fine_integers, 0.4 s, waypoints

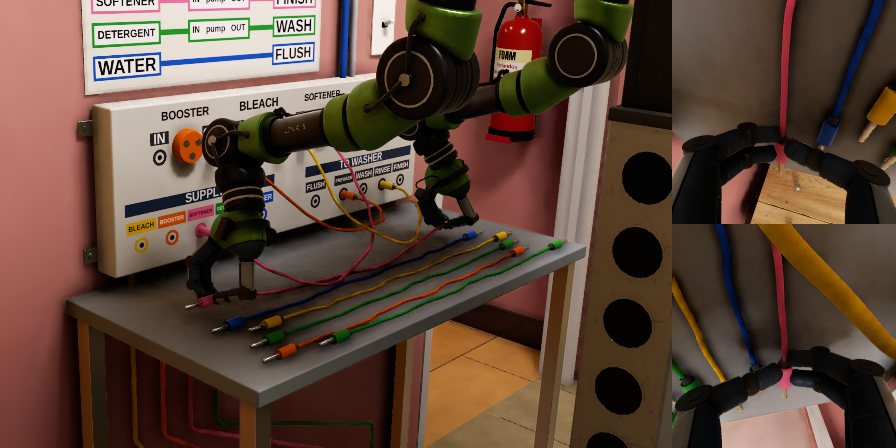R 416 -262 23, 14 -30 -94, 99 4 13, 4, tips 0 -10 125, 12 11 130, -12 12 131. L 419 334 26, 18 32 -93, -98 1 -19, 4, tips 0 9 125, 12 -11 130, -12 -14 131. Base. Camera -532 1157 530, 63 -72 -29, -75 -66 4
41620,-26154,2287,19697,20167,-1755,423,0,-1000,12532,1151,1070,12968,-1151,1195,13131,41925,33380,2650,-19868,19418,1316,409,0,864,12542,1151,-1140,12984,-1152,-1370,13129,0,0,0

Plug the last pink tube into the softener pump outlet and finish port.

42284,-26902,7287,17611,21881,-1249,0,0,204,11824,1152,-137,12252,-1152,-301,12230,42341,28398,10650,-17262,20515,-288,0,0,-880,11257,1151,500,11961,-1152,635,11881,26,-9,-2
